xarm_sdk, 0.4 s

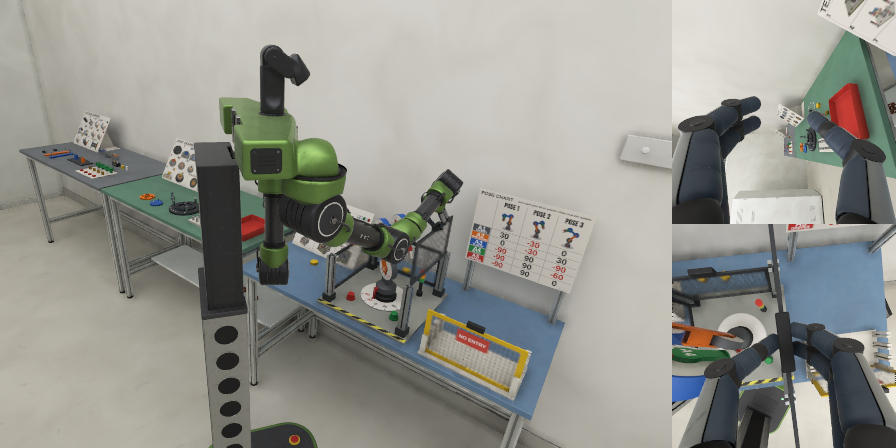R 704 180 1204, 39 17 -90, 54 -84 7, 7, tips 0 -11 144, 12 13 146, -12 13 147. L 180 661 1175, 22 97 -7, -2 -7 -100, 49, tips 0 34 146, 12 -33 146, -12 -32 146. Base. Camera -167 -1048 1842, 32 85 -41, 94 -32 6
right.set_servo_cartesian([703.6, 180.3, 1204.1, 175.3, -25.1, 34.8])
right.set_gripper_position(48)
right.move_thumb(0.0, -11.3, 144.1)
right.move_index(11.5, 12.9, 146.3)
right.move_middle(-11.5, 13.0, 146.5)
left.set_servo_cartesian([180.5, 661.2, 1175.1, -94.2, 0.1, -12.7])
left.set_gripper_position(333)
left.move_thumb(0.0, 34.0, 145.8)
left.move_index(11.5, -32.5, 146.4)
left.move_middle(-11.5, -32.5, 146.4)
base.move(0.0, 0.0, 0.0)

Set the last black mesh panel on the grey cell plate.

right.set_servo_cartesian([703.4, 181.0, 1180.3, 175.3, -25.1, 34.8])
right.set_gripper_position(0)
right.move_thumb(0.0, 16.3, 128.5)
right.move_index(11.5, -14.4, 131.9)
right.move_middle(-11.5, -14.3, 132.0)
left.set_gripper_position(332)
left.move_thumb(0.0, 33.8, 145.4)
left.move_index(11.5, -32.8, 146.4)
left.move_middle(-11.5, -32.8, 146.5)
